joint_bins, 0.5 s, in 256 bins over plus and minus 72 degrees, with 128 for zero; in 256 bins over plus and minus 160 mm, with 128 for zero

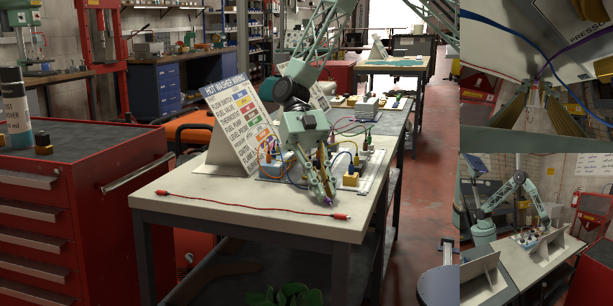R joints 40 47 104 70 57 35, 795 -295 891, 52 60 -61, -76 65 0, 14. Torso joints 45. Base. Camera 1791 189 1315, -75 -59 -28, -61 79 -3

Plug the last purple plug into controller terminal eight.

129 115 126 114 130 142 0 128 128 128 128
